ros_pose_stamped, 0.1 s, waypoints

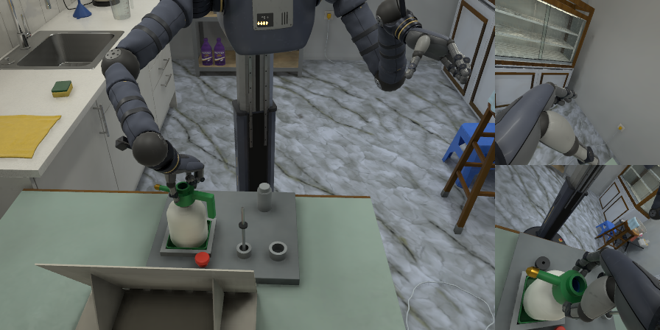R 502 -339 201, 0 1 -100, -74 67 1, 51, tips 15 13 125, 24 80 125, 6 78 126, -10 41 66, -21 39 59. L 579 255 479, 78 -36 -52, -48 -87 -12, 96, tips 15 12 123, 21 -106 124, 4 -106 125, -13 -107 122, -28 -104 102. Base. Camera 1365 -366 899, -79 18 -59, 23 97 -2
right_pose: {position: {x: 0.5023, y: -0.3388, z: 0.2013}, orientation: {x: -0.406, y: 0.914, z: 0.005, w: 0.002}}
right_gripper: {position: 0.0505}
right_thumb: {thumb_x: 0.0151, thumb_y: 0.0134, thumb_z: 0.1246}
right_index: {index_x: 0.0242, index_y: 0.0796, index_z: 0.1253}
right_middle: {middle_x: 0.0062, middle_y: 0.0783, middle_z: 0.1255}
right_ring: {ring_x: -0.0098, ring_y: 0.0406, ring_z: 0.0661}
right_little: {little_x: -0.0211, little_y: 0.0394, little_z: 0.0593}
left_pose: {position: {x: 0.5786, y: 0.2553, z: 0.4793}, orientation: {x: 0.836, y: -0.246, z: 0.485, w: 0.071}}
left_gripper: {position: 0.0960}
left_thumb: {thumb_x: 0.0150, thumb_y: 0.0120, thumb_z: 0.1231}
left_index: {index_x: 0.0211, index_y: -0.1057, index_z: 0.1242}
left_middle: {middle_x: 0.0040, middle_y: -0.1062, middle_z: 0.1253}
left_ring: {ring_x: -0.0126, ring_y: -0.1069, ring_z: 0.1215}
left_little: {little_x: -0.0282, little_y: -0.1044, little_z: 0.1022}
base: {forward: 0.0000, left: 0.0000, turn_left: 0.000}

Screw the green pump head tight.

right_pose: {position: {x: 0.5017, y: -0.3414, z: 0.1988}, orientation: {x: -0.401, y: 0.916, z: -0.002, w: -0.001}}
right_gripper: {position: 0.0422}
right_thumb: {thumb_x: 0.0150, thumb_y: 0.0201, thumb_z: 0.1245}
right_index: {index_x: 0.0239, index_y: 0.0780, index_z: 0.1251}
right_middle: {middle_x: 0.0062, middle_y: 0.0762, middle_z: 0.1254}
right_ring: {ring_x: -0.0098, ring_y: 0.0406, ring_z: 0.0655}
right_little: {little_x: -0.0209, little_y: 0.0395, little_z: 0.0593}
left_pose: {position: {x: 0.5773, y: 0.2541, z: 0.4802}, orientation: {x: 0.836, y: -0.246, z: 0.485, w: 0.071}}
base: {forward: 0.0009, left: 0.0000, turn_left: 0.000}
